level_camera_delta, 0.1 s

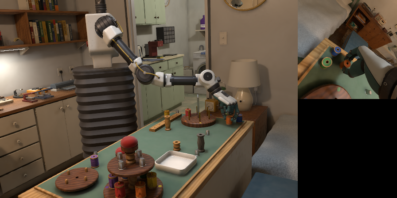R 362 430 1269, 0 100 0, 82 0 -57, 22, tips 15 29 124, 24 67 126, 6 65 125, -10 40 63, -21 40 57. Base. Camera 479, -2 24 97, 100 7 0

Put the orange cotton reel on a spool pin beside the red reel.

R485479497500499500485t501511497i499494498m500494498r500500498l500500498 B500500500
